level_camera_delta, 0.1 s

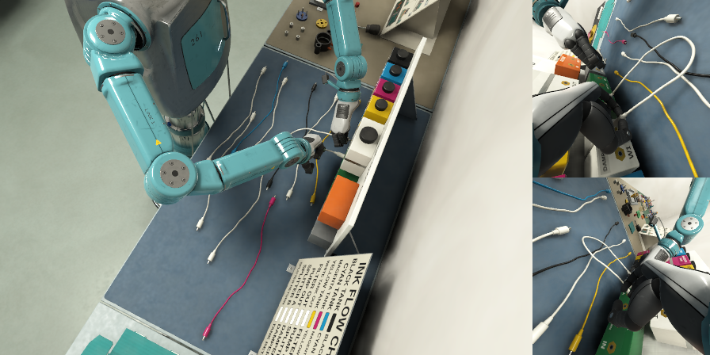R 198 1002 530, 39 90 -18, 43 0 90, 10, tips 17 29 107, 18 65 108, 6 43 74. L 297 1040 631, 35 93 -14, 38 -1 93, 1, tips 17 -36 105, 18 -57 108, 6 -46 62. Base. Camera 1088, 5 90 43, 100 -6 0

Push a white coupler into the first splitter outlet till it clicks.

R500500500t500500501i500500500m499500500 L501499500500500500499t503488494i503513492m500500500 B500500500
